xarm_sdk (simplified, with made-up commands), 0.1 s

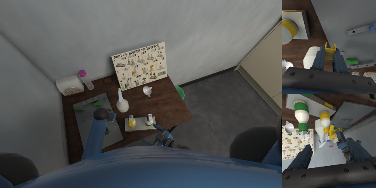R 249 -69 236, 59 58 -56, -70 71 0, 94. L 398 163 122, 24 -4 -97, 18 98 1, 24. Base. Camera 94 -6 990, 47 -5 -88, -10 -100 0
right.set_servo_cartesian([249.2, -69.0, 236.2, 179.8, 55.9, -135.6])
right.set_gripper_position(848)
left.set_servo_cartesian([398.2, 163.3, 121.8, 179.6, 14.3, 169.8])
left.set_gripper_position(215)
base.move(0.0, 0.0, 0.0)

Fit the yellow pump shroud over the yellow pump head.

right.set_servo_cartesian([249.4, -69.1, 236.2, 179.8, 55.9, -135.6])
left.set_servo_cartesian([393.9, 128.6, 170.6, 180.1, 13.8, 171.4])
left.set_gripper_position(127)
base.move(-0.1, 0.1, 0.0)
